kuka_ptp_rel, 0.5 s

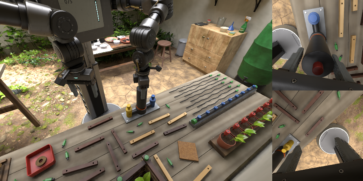R joints 106 31 -114 128 -69 1 52, 416 -212 242, 0 0 -100, -74 -68 0, 80. L joints 92 2 -111 82 -70 5 43, 530 36 168, 0 0 -100, 79 -61 0, 66. Torso joints 863. Camera 864 -336 627, -53 52 -67, 70 71 0

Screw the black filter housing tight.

R: PTP_REL {A1 0.18, A2 -0.08, A3 -0.16, A4 0.00, A5 0.15, A6 0.09, A7 0.05}
L: PTP_REL {A1 0.18, A2 0.20, A3 -0.29, A4 0.10, A5 0.57, A6 0.30, A7 62.90}
